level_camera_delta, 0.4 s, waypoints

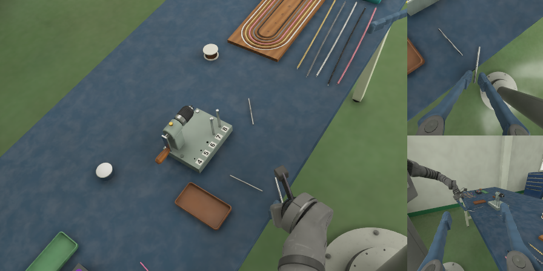R 389 687 677, -81 7 -58, -58 -9 81, 124. L 95 901 353, -7 89 46, 99 0 14, 15. Camera 918, -10 83 54, 99 12 0

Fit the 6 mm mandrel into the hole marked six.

R500500500 L501509495500500500500
